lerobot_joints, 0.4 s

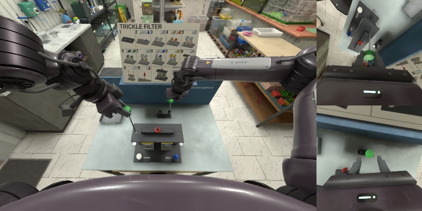R joints 106 30 -114 100 -60 -8 145, 560 -87 238, 37 9 -93, 24 -97 0, 48. L joints 129 63 -96 139 -72 25 115, 360 124 400, 19 -33 -93, 87 49 0, 30. Torso joints 872. Base. Head 0 52. Camera 131 1 725, 61 0 -79, 0 -100 0
{"right_j1.pos": 105.6, "right_j2.pos": 29.8, "right_j3.pos": -113.6, "right_j4.pos": 100.1, "right_j5.pos": -59.6, "right_j6.pos": -7.9, "right_j7.pos": 145.5, "right_grip.pos": 44, "left_j1.pos": 128.5, "left_j2.pos": 62.7, "left_j3.pos": -96.3, "left_j4.pos": 139.4, "left_j5.pos": -72.0, "left_j6.pos": 24.9, "left_j7.pos": 115.1, "left_grip.pos": 27, "t1.pos": 871.5, "forward.pos": 0.0, "left.pos": 0.0, "turn_left.pos": 0.0, "pan.pos": 0.0, "tilt.pos": 52.1}

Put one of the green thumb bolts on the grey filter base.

{"right_j1.pos": 105.6, "right_j2.pos": 29.8, "right_j3.pos": -113.6, "right_j4.pos": 100.2, "right_j5.pos": -59.6, "right_j6.pos": -8.0, "right_j7.pos": 145.5, "right_grip.pos": 44, "left_j1.pos": 125.8, "left_j2.pos": 63.3, "left_j3.pos": -97.8, "left_j4.pos": 140.4, "left_j5.pos": -70.7, "left_j6.pos": 21.1, "left_j7.pos": 114.4, "left_grip.pos": 0, "t1.pos": 871.6, "forward.pos": 0.0, "left.pos": 0.1, "turn_left.pos": 0.0, "pan.pos": -0.1, "tilt.pos": 52.1}
